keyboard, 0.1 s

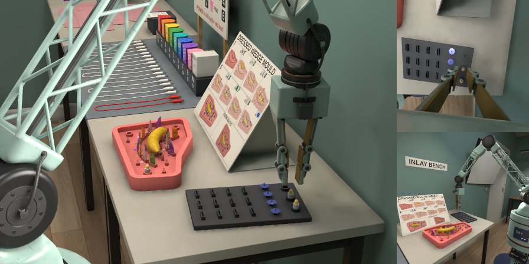R 226 765 1404, -2 100 0, 99 2 14, 27. Base. Camera 1653, 0 42 91, 100 0 0

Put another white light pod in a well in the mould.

-
